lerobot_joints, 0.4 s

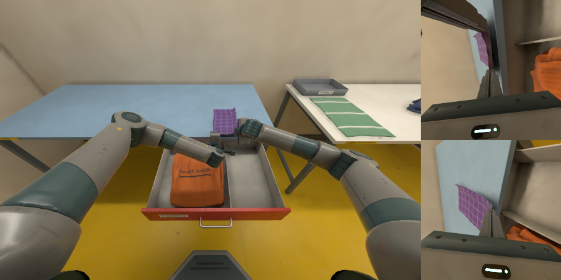R joints 60 35 -73 104 -153 72 157, 752 -154 864, 70 7 -71, -72 -1 -70, 2. L joints 80 8 -119 95 4 -82 28, 748 -30 859, 94 -4 -35, -35 0 -94, 2. Torso joints 697. Base. Head 0 45. Camera 138 -1 1425, 70 0 -71, 0 -100 0
{"right_j1.pos": 60.0, "right_j2.pos": 35.1, "right_j3.pos": -72.6, "right_j4.pos": 104.0, "right_j5.pos": -152.8, "right_j6.pos": 72.3, "right_j7.pos": 156.6, "right_grip.pos": 2, "left_j1.pos": 79.6, "left_j2.pos": 8.4, "left_j3.pos": -118.8, "left_j4.pos": 95.4, "left_j5.pos": 3.5, "left_j6.pos": -81.5, "left_j7.pos": 28.4, "left_grip.pos": 2, "t1.pos": 697.4, "forward.pos": 0.0, "left.pos": 0.0, "turn_left.pos": 0.0, "pan.pos": 0.0, "tilt.pos": 44.9}

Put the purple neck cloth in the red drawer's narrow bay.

{"right_j1.pos": 66.5, "right_j2.pos": 34.4, "right_j3.pos": -70.5, "right_j4.pos": 103.2, "right_j5.pos": -139.5, "right_j6.pos": 79.4, "right_j7.pos": 152.3, "right_grip.pos": 0, "left_j1.pos": 88.3, "left_j2.pos": 11.1, "left_j3.pos": -110.8, "left_j4.pos": 98.7, "left_j5.pos": 28.9, "left_j6.pos": -75.0, "left_j7.pos": 16.8, "left_grip.pos": 0, "t1.pos": 698.1, "forward.pos": -0.1, "left.pos": 0.0, "turn_left.pos": 0.0, "pan.pos": -0.1, "tilt.pos": 44.9}
